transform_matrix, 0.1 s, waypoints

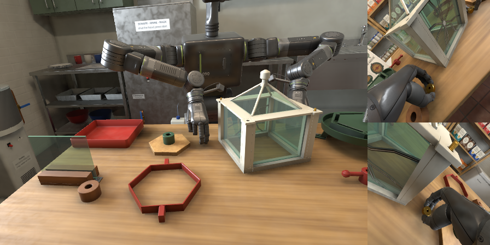R 445 -109 19, 0 0 -100, 100 0 0, 19, tips 16 29 124, 24 63 126, 6 63 125, -10 43 56, -22 42 51. L 397 252 21, 0 0 -100, -90 43 0, 19, tips 15 -30 124, 24 -63 125, 6 -63 125, -10 -43 56, -22 -42 51. Base. Camera 1163 -196 399, -92 3 -39, 6 100 -7
right matrix: 0.001 1.000 0.004 0.445 1.000 -0.001 0.002 -0.109 0.002 0.004 -1.000 0.019; gripper: 0.019; thumb: 0.016 0.029 0.124; index: 0.024 0.063 0.126; middle: 0.006 0.063 0.125; ring: -0.010 0.043 0.056; little: -0.022 0.042 0.051
left matrix: -0.434 -0.901 -0.004 0.397 -0.901 0.434 -0.003 0.252 0.004 0.002 -1.000 0.021; gripper: 0.019; thumb: 0.015 -0.030 0.124; index: 0.024 -0.063 0.125; middle: 0.006 -0.063 0.125; ring: -0.010 -0.043 0.056; little: -0.022 -0.042 0.051
base: 0.000 0.000 0.000

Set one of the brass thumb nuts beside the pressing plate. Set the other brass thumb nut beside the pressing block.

right matrix: 0.000 1.000 0.004 0.445 1.000 0.000 0.002 -0.109 0.002 0.004 -1.000 0.019; gripper: 0.005; thumb: 0.016 0.041 0.121; index: 0.023 0.055 0.124; middle: 0.006 0.058 0.124; little: -0.022 0.042 0.050
left matrix: -0.425 -0.905 -0.005 0.397 -0.905 0.425 0.000 0.252 0.002 0.004 -1.000 0.018; gripper: 0.004; thumb: 0.017 -0.046 0.119; index: 0.022 -0.054 0.123; middle: 0.006 -0.056 0.122; ring: -0.010 -0.043 0.055
